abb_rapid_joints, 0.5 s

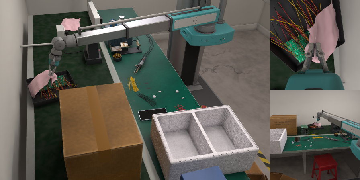R joints 80 293 294 7 -68 107, 269 -1121 856, 17 -36 -92, -18 -93 33, 2. Torso joints 535. Camera 1736 -1051 1861, -74 24 -62, 28 96 3
MoveAbsJ [80.0,293.1,294.2,6.7,-67.5,107.4], vmax, fine, tool0;
g_MoveTo 2.2;
Set_torso [535.0];

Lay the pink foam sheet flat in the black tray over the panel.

MoveAbsJ [81.2,304.3,305.3,12.2,-86.0,108.1], vmax, fine, tool0;
g_MoveTo 0.0;
